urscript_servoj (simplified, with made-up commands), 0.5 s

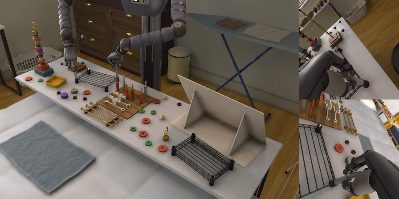R joints 44 64 -73 95 71 -31 -6, 512 -303 102, 0 0 -100, 81 58 0, 12, tips 15 33 125, 24 60 125, 6 60 125, -10 40 66, -21 39 60. L joints 60 19 -92 85 93 -51 -55, 411 -59 102, 0 -1 -100, 37 93 0, 9, tips 16 -35 124, 24 -58 125, 6 -60 125, -10 -41 57, -22 -41 52. Torso joints 815. Base. Camera 1906 650 982, -78 -26 -57, -31 95 0
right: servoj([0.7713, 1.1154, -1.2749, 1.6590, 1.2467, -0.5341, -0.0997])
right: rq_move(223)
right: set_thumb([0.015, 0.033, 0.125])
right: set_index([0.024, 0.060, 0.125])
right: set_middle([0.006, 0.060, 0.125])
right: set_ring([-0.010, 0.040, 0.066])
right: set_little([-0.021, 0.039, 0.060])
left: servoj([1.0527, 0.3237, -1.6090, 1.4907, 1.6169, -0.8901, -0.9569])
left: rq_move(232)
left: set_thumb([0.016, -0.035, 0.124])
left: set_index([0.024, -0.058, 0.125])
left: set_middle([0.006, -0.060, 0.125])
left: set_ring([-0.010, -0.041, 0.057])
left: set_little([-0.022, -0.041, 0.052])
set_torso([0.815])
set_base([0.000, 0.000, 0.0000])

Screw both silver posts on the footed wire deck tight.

right: servoj([0.3997, 0.9477, -0.8320, 1.8368, 0.3918, -1.0226, 0.9983])
right: rq_move(255)
right: set_thumb([0.016, 0.036, 0.124])
right: set_middle([0.006, 0.058, 0.124])
right: set_ring([-0.011, 0.040, 0.066])
right: set_little([-0.021, 0.038, 0.059])
left: servoj([1.0969, 0.0848, -1.6043, 1.1358, 1.8277, -1.3586, -1.7271])
left: rq_move(255)
left: set_thumb([0.016, -0.047, 0.120])
left: set_index([0.022, -0.054, 0.123])
left: set_middle([0.006, -0.055, 0.122])
left: set_ring([-0.010, -0.042, 0.056])
left: set_little([-0.021, -0.041, 0.051])
